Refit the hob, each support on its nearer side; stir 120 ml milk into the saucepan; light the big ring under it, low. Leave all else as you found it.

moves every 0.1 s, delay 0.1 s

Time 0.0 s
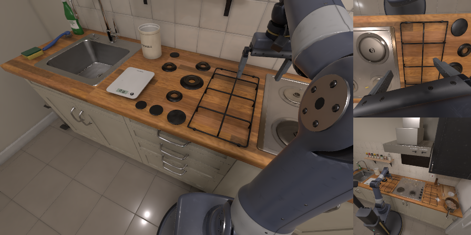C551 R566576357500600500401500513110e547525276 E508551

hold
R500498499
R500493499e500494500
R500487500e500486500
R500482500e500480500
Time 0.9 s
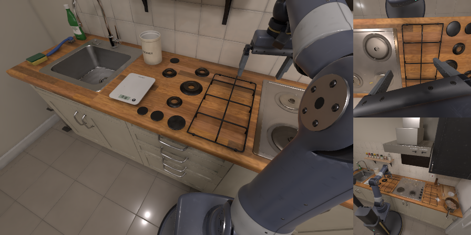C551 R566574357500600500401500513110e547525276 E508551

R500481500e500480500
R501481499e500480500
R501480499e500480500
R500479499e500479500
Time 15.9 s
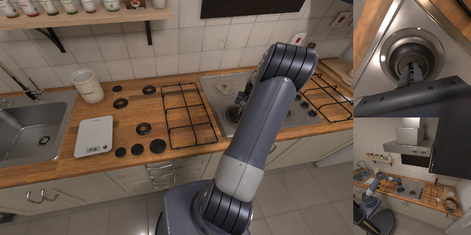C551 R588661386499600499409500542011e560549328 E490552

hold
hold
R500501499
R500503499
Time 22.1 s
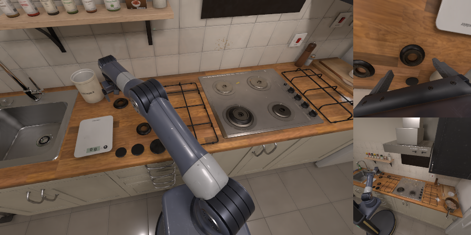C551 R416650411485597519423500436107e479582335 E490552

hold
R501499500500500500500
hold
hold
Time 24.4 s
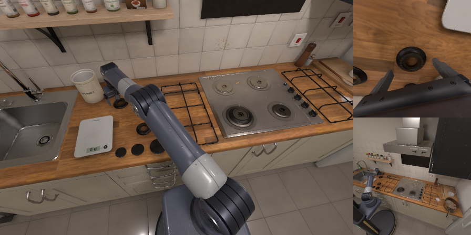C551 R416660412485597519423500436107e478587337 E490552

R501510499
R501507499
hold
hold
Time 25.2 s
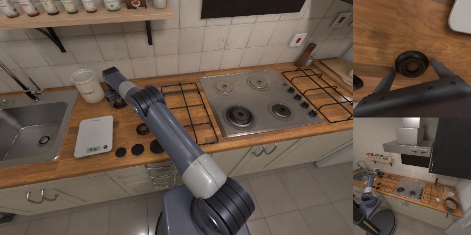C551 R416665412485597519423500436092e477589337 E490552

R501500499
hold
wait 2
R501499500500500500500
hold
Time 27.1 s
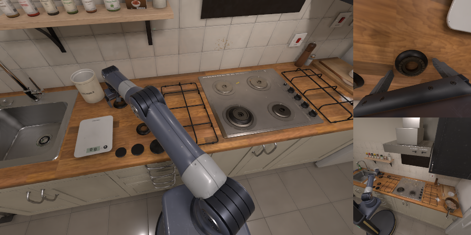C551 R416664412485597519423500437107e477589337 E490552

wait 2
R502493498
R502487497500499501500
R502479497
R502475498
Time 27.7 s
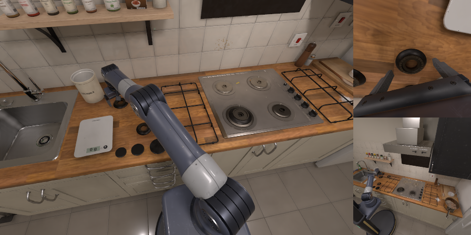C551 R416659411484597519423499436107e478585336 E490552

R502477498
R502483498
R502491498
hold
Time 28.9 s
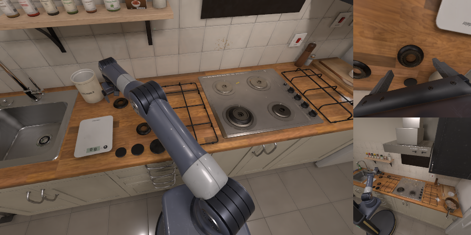C551 R416654411484597518423499436107e479583336 E490552

R500516502501500499500
R501515501
R501513499
R501511499
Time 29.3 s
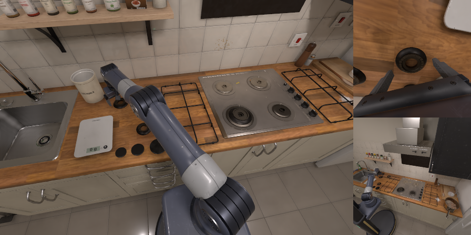C551 R416662412485597519423501436107e477588337 E490552

R501510499
R501506499
hold
R501499499
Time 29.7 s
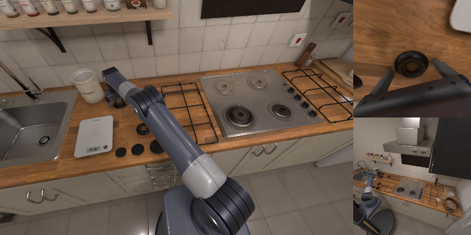C551 R415665412485597519423501436107e477590337 E490552

R501499500500500501469
hold
hold
hold
hold
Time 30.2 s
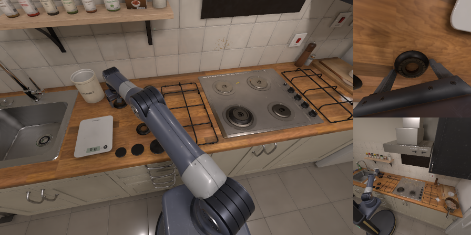C551 R415665412484597519423500436087e477589338 E490552

hold
hold
hold
R501499500500500500494
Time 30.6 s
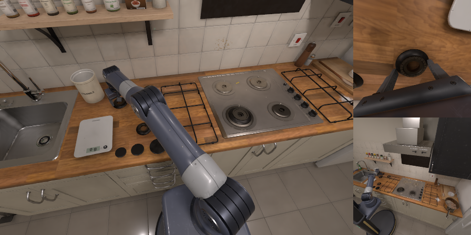C551 R415664413483597519423499436081e477589338 E490552

hold
hold
hold
R501499499500500500500
hold
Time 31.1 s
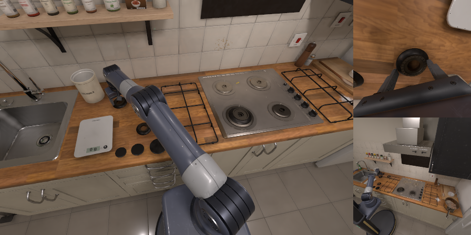C551 R415663413482597518423498436078e478589338 E490552

hold
hold
hold
R501498499500500500531
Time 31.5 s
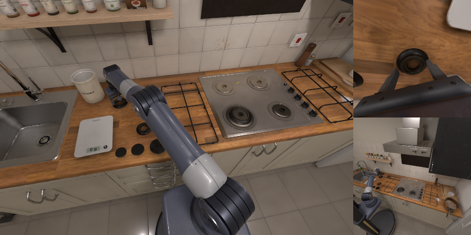C551 R416663413482597518423498436075e478589338 E490552

hold
hold
hold
hold
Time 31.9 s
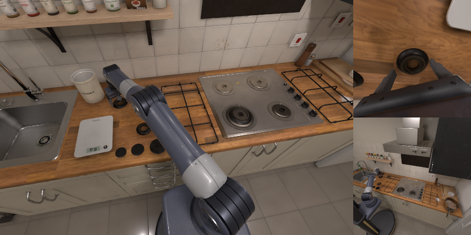C551 R415662413482597518424498436100e478589338 E490552

hold
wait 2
R501498497501501497500
R501495495501501495460
R501486494501501497460
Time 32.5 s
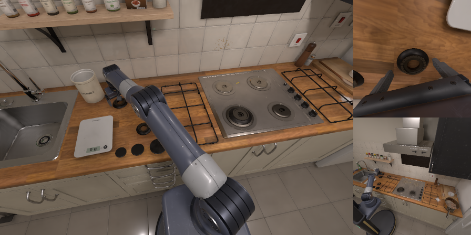C551 R415662412485597519423501436106e477589337 E490552

R502478496501501499460
R502478497500500500460
R501485498500500500460
R501491499500500500460
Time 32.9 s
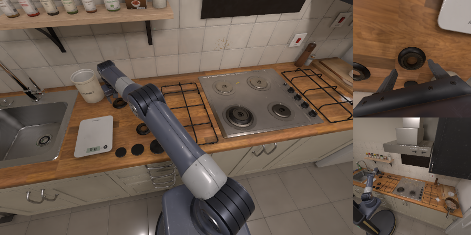C551 R416655411487597519423502437074e477584336 E490552

R501496499500500500460
R501499499500500500460
R501499499500500500460
R501499499500500500460
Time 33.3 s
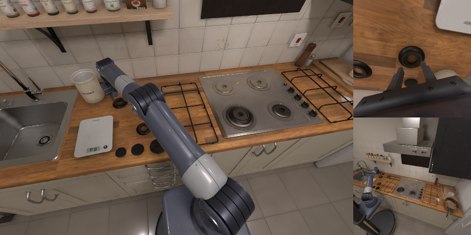C551 R416653411487597519422503437038e477585336 E490552

R501499499500500501466
hold
hold
hold
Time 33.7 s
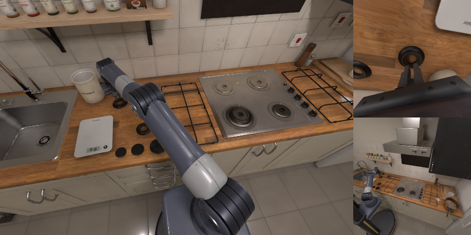C551 R416653411487597519422502437002e477584336 E490552

hold
hold
hold
R500508501
R500516503500499502500
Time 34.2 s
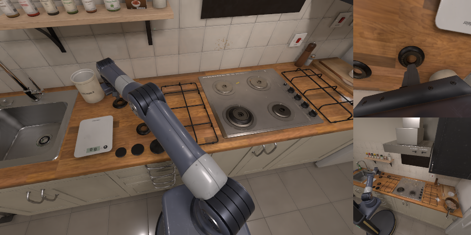C551 R415655411487597519422502437000e477585336 E490552

R500518503
R501515501
R501514500
R501513499
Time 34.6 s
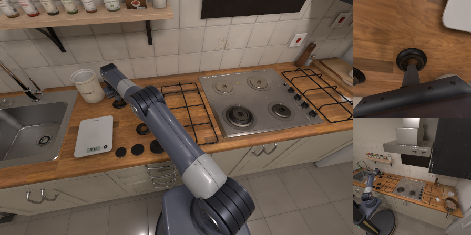C551 R415662412485597519423501436000e477589337 E490552

R501507499
R501501499500500500514
hold
hold
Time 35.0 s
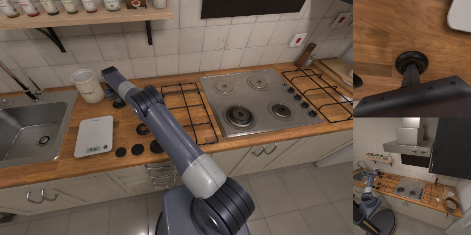C551 R415665412485597519423501436008e477590337 E490552

hold
hold
hold
hold
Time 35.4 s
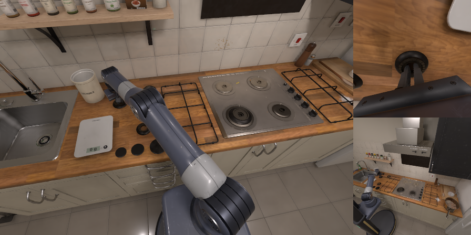C551 R415665412485597519423501436012e477590337 E490552

hold
R501488499
R504477500
R521474505500504500500
R541481510500508500500
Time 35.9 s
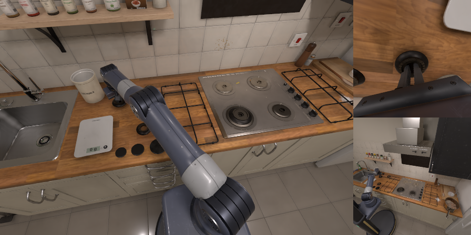C551 R415660412485597519423501436012e477588337 E490552

R553484514500511500500
R558486515500512500500
R561487516500512500500
R560487515500512500500
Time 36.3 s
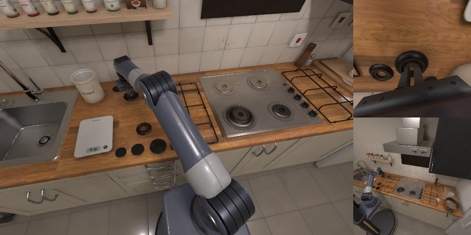C551 R440652419488597521413501451012e491570338 E490552

R561488516500512500500
R560490515500512500500
R561492515500513500500
R561493515500512500500
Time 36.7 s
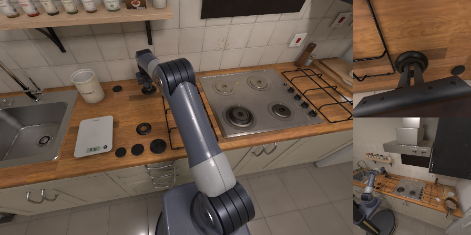C551 R466648426492597523405500468012e504563340 E490552

R561495516500512499500
R562497516500512499500
R562498515500512500500
R562499515500513500500
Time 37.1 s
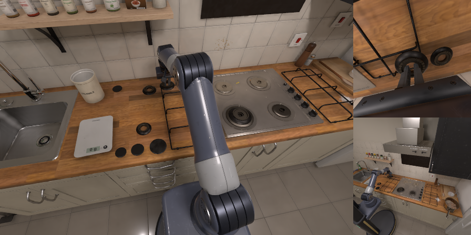C551 R489647432497597524401501483012e513562342 E490552

R561499515500513500500
R561500515500512499500
R560500515501511499500
R560500515501512500500
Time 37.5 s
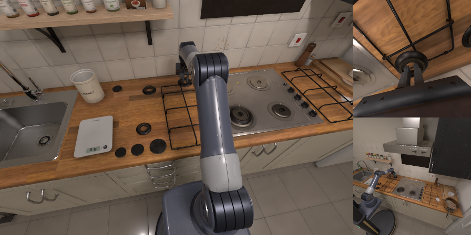C551 R519647440502597524400501504012e527566347 E490552

R557500513500512500500
R550499512500510500500
R538499509500507499500
R525500505500505499500
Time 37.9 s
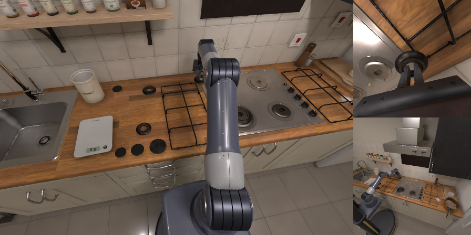C551 R542647446505597523402500521012e537573351 E490552

R512500502
hold
hold
hold
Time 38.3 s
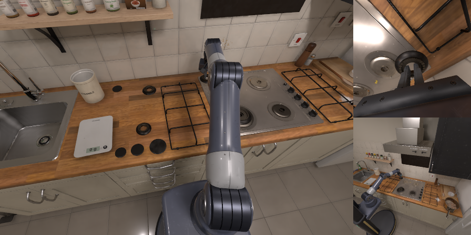C551 R547647448507597523403501524012e538574352 E490552

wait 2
R499498499
hold
R499499498
hold
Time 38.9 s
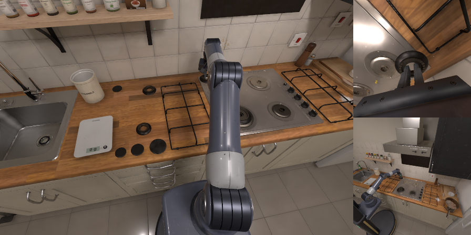C551 R547647447507597523403501524012e538574351 E490552

R500499499
hold
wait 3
R510502499
R521505499
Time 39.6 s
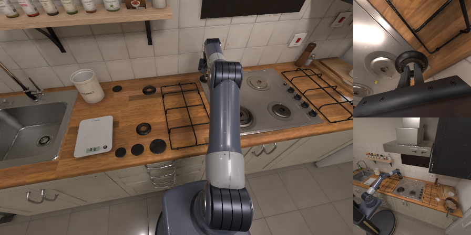C551 R547647448507597523403501524012e538574352 E490552

R533508499
R540510498500500501500
R544512498
R544512499
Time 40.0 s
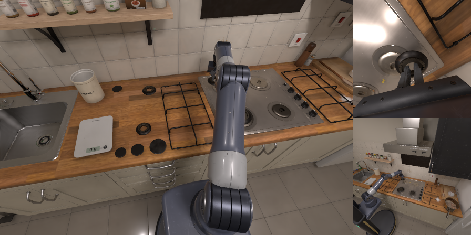C551 R565652447506597523403500524012e547579353 E490552

R537512498
R528510498
R516511499500500500500
R506513499
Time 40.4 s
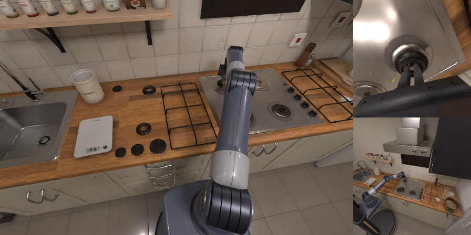C551 R577658447506597523403500524012e554585354 E490552

R501508499
hold
hold
hold
R500502499
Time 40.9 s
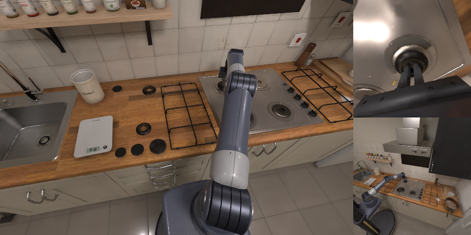C551 R578660447506597523403500524012e554586354 E490552

R500505499
R500504499
hold
hold
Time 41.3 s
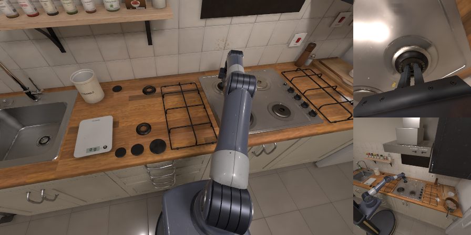C551 R578662447506597523403500524012e554587354 E490552

R500499499500500500494
R500499499500500500494
R500499499500500500495
hold
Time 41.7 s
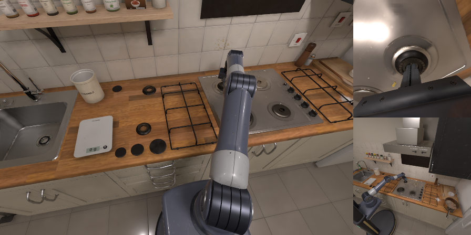C551 R578662447506597522403500524002e554587354 E490552

hold
hold
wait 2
R498489499500500500540
R494479499500499500540
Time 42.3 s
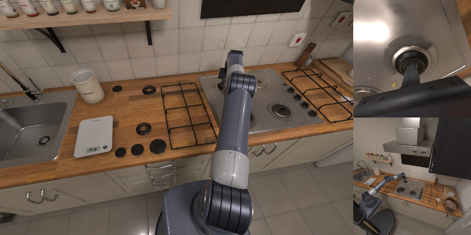C551 R578661447506597522403500524000e554587354 E490552

R476477498501494500540
R457483496501488500540
R445484495500484500540
R442486495500483500540
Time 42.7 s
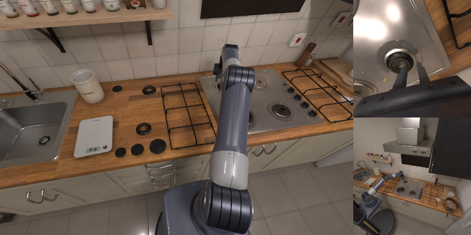C551 R561652446502597524400500508037e546576351 E490552

R441489495501483500540
R440491495501483500540
R438494495501483500540
R438496495501483501540
